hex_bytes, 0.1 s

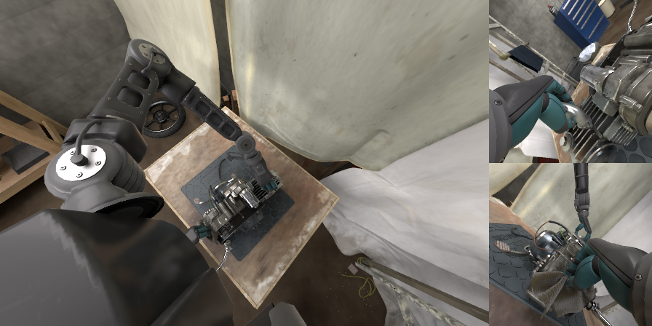R -171 770 -4, 52 81 26, 58 -56 59, 0, tips 12 36 125, 21 49 125, 3 51 127, -12 47 122. L 87 696 186, 30 95 -2, -40 15 91, 21, tips 10 -31 123, 20 -65 125, 3 -69 125, -14 -84 121. Base. Camera 889, 0 93 37, 100 0 0

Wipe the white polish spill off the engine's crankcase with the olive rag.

800800800800800800FFF800800800800800800800800800800800800800800800800800800EDF800800800800800800800800800800800800800800800
